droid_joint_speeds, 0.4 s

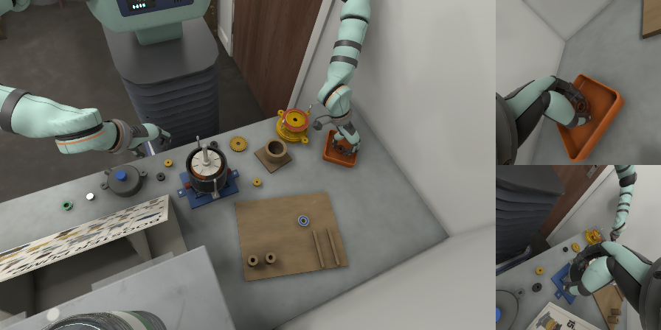R joints 90 69 -89 109 142 -57 -46, 428 -132 171, 0 0 -100, -22 98 0, 40, tips 13 13 104, 20 65 105, 5 66 105. L joints 64 73 -86 93 54 -62 116, 538 409 15, 0 0 -100, -82 -57 0, 23, tips 13 -22 104, 20 -58 105, 6 -58 105. Torso joints 230. Base. Camera 803 -100 760, -38 25 -89, 40 91 8

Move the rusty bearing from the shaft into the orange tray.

[0.00, 0.00, 0.00, 0.01, 0.00, 0.00, 0.00, 0.50, 0.000, 0.000, 0.000, 0.000, 0.000, 0.000, 0.000, 0.000, 0.000, 0.01, 0.02, 0.01, 0.04, 0.02, -0.03, 0.01, 0.68, -0.004, 0.038, 0.010, 0.003, -0.023, 0.005, 0.000, -0.020, 0.006, 0.000, 0.000, 0.000, 0.000]
